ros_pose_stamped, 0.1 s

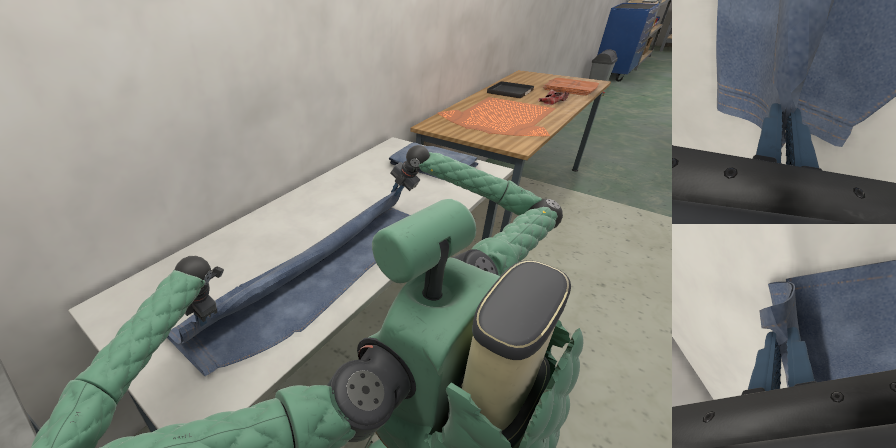R 588 -637 120, 46 0 -89, -89 1 -46, 8. L 613 292 108, 23 0 -97, -97 0 -23, 6. Base. Camera -236 599 955, 57 -60 -56, -74 -67 -5
right_pose: {position: {x: 0.5880, y: -0.6372, z: 0.1196}, orientation: {x: -0.685, y: 0.690, z: -0.167, w: 0.165}}
right_gripper: {position: 0.0084}
left_pose: {position: {x: 0.6128, y: 0.2920, z: 0.1084}, orientation: {x: -0.701, y: 0.703, z: -0.083, w: 0.084}}
left_gripper: {position: 0.0063}
base: {forward: 0.0000, left: 0.0000, turn_left: 0.000}

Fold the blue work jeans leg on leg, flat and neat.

right_pose: {position: {x: 0.5766, y: -0.6376, z: 0.1117}, orientation: {x: -0.684, y: 0.689, z: -0.170, w: 0.169}}
left_pose: {position: {x: 0.6043, y: 0.2931, z: 0.1014}, orientation: {x: -0.701, y: 0.703, z: -0.083, w: 0.086}}
left_gripper: {position: 0.0050}
